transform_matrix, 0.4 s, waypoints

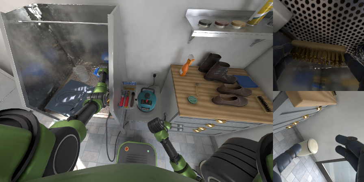R 303 -281 901, 8 -94 -33, -38 -34 86, 66, tips 0 -42 145, 12 41 146, -12 40 146. L 822 304 878, 36 -40 -84, 63 77 -10, 95, tips 0 55 145, 12 -57 147, -12 -56 146. Base. Head 5 55. Camera 105 7 1603, 57 5 -82, 9 -100 0
right matrix: 0.923 -0.377 0.079 0.303 -0.058 -0.339 -0.939 -0.281 0.381 0.862 -0.334 0.901; gripper: 0.066; thumb: 0.000 -0.042 0.145; index: 0.012 0.041 0.146; middle: -0.012 0.040 0.146
left matrix: -0.691 0.627 0.360 0.822 0.490 0.773 -0.404 0.304 -0.531 -0.103 -0.841 0.878; gripper: 0.095; thumb: 0.000 0.055 0.145; index: 0.012 -0.057 0.147; middle: -0.012 -0.056 0.146
base: 0.000 0.000 0.000
head: 0.086 0.959

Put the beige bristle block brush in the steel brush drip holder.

right matrix: 0.923 -0.377 0.079 0.303 -0.058 -0.339 -0.939 -0.281 0.381 0.862 -0.335 0.901; middle: -0.012 0.041 0.146
left matrix: -0.691 0.627 0.359 0.822 0.490 0.772 -0.405 0.305 -0.531 -0.104 -0.841 0.895; gripper: 0.080; thumb: 0.000 0.038 0.146; index: 0.012 -0.044 0.148; middle: -0.012 -0.039 0.147
head: 0.085 0.960
